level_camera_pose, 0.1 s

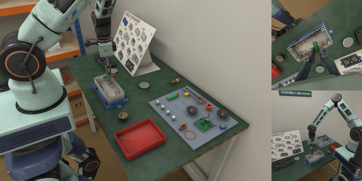R -157 530 824, 0 100 0, -24 0 97, 17. Base. Camera 635, -2 62 79, 100 3 0
R461632456500600500476500597017 B500500500

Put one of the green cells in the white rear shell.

R454634459499600501456499590000
